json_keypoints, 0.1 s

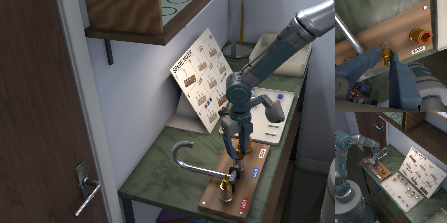R 350 282 91, -1 -8 -100, -15 -99 8, 24. Base. Camera -363 1015 924, 70 -45 -55, -58 -81 -8
{"arm": {"points": [351.5, 291.7, 210.2, 353.7, 303.7, 88.8, 347.2, 259.9, 92.4]}, "base": [0.0, 0.0, 0.000]}

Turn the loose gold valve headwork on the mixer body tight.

{"arm": {"points": [350.4, 291.8, 210.0, 351.1, 292.4, 89.6, 338.9, 276.6, 91.1]}, "base": [0.2, -0.2, 0.000]}
